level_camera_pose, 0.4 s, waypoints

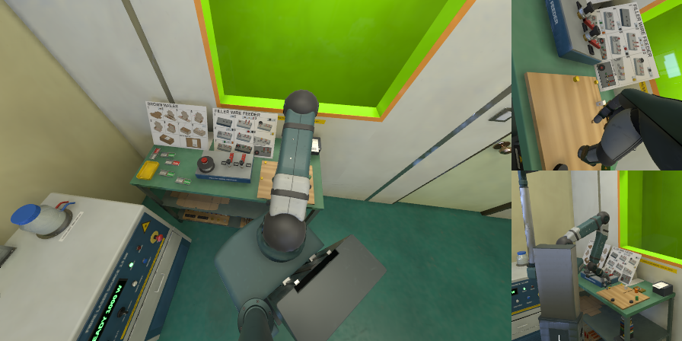R 142 843 457, 38 91 14, -30 -2 96, 29, tips 15 16 124, 15 77 125, 6 44 74. Base. Head -35 56. Camera 1797, 0 83 56, 100 0 0
R536711364538591514470498596029t500500500i500500500m500500500 B500500500 E500500

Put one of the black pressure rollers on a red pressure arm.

R546722352544589509480500598029
